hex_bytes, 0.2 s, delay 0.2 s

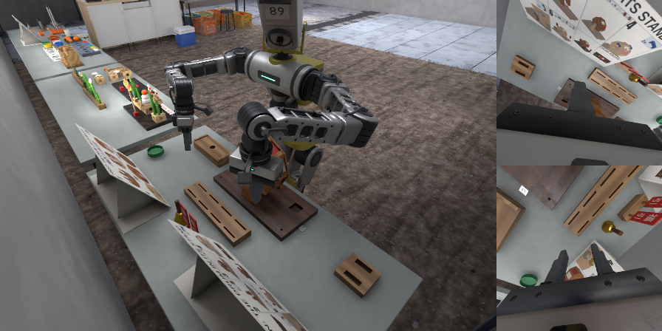R -231 562 821, -4 99 -16, 11 -15 -98, 44. L 12 468 455, 0 100 1, -87 0 48, 0. Base. Camera 800, -1 63 78, 100 1 0

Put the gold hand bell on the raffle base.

72693E9017837904DC97A800800800800800800FF3800800800
